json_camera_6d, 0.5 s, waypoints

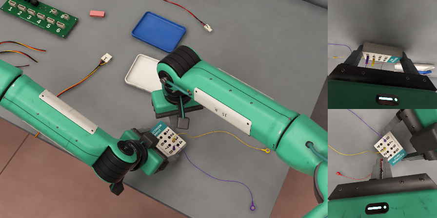R 30 35 950, -1 56 83, -97 21 -15, 4. L -9 92 989, 45 -8 89, -72 -63 31, 89. Camera 956, -3 -42 -91
{"right": {"position": [0.030, 0.035, 0.950], "rotation": [0.253, 0.800, -0.544, -0.967, 0.205, -0.148], "gripper": 0.004}, "left": {"position": [-0.009, 0.092, 0.989], "rotation": [-0.534, 0.777, 0.335, -0.718, -0.625, 0.306], "gripper": 0.089}}

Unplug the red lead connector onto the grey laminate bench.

{"right": {"position": [0.057, 0.027, 0.964], "rotation": [0.369, 0.910, -0.191, -0.918, 0.326, -0.225], "gripper": 0.000}, "left": {"position": [-0.009, 0.092, 0.989], "rotation": [-0.534, 0.776, 0.336, -0.718, -0.626, 0.305], "gripper": 0.080}}
